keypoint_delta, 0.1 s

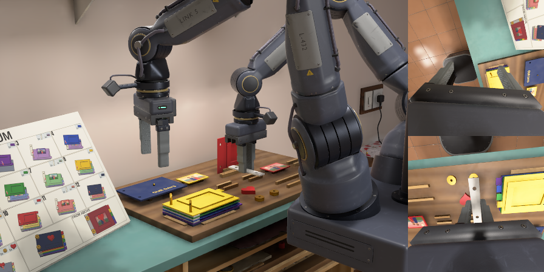R 103 417 1363, 0 100 0, -72 1 -69, 19. L -107 297 1070, -1 100 0, -41 -1 91, 96. Base. Camera 519, 0 24 97, 100 2 0

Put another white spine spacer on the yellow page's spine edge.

R452501459485500486513499512 L495493489502501500499500499 B500500500
